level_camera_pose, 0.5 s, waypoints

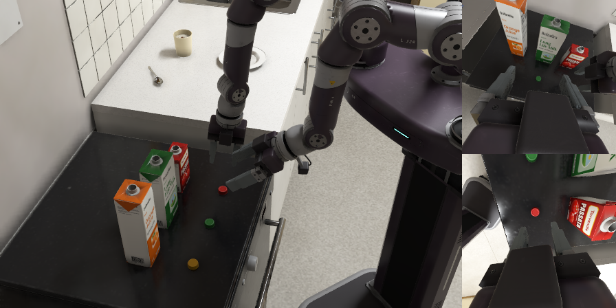R -31 979 1150, -13 99 -3, -99 -12 11, 49. L 3 874 985, -80 59 10, 13 0 99, 94. Camera 1092, -1 64 77, 100 1 0
R492745538487599497401488511049 L501719496420559510513500599094

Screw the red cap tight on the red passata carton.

R491759536500600500403500477049 L500719496419557511513500599094
